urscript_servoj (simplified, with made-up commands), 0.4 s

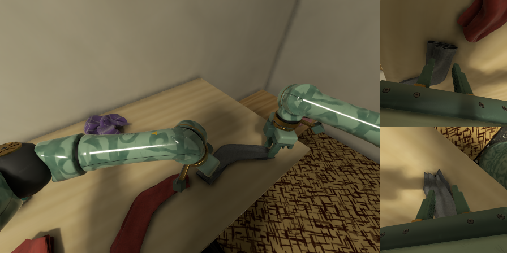R joints 53 69 -48 111 110 -112 3, 444 -376 830, -1 0 -100, -94 35 1, 33. L joints 86 1 -93 96 83 -83 63, 438 -138 830, 20 -33 -92, 85 53 0, 35. Torso joints 250. Base. Head -15 45. Camera 183 -21 1286, 68 -18 -71, -26 -97 0
right: servoj([0.9252, 1.1964, -0.8400, 1.9411, 1.9253, -1.9528, 0.0586])
right: rq_move(178)
left: servoj([1.4977, 0.0215, -1.6312, 1.6685, 1.4531, -1.4457, 1.1073])
left: rq_move(173)
set_torso([0.250])
set_base([0.000, 0.000, 0.0000])
set_head([-0.2604, 0.7867])

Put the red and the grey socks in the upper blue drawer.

right: servoj([0.9657, 1.1718, -0.8767, 1.9407, 1.9300, -1.9641, 0.3276])
right: rq_move(169)
left: servoj([1.5244, 0.1271, -1.6449, 1.7969, 1.5502, -1.4725, 0.8926])
left: rq_move(165)
set_base([0.000, 0.000, -0.0006])
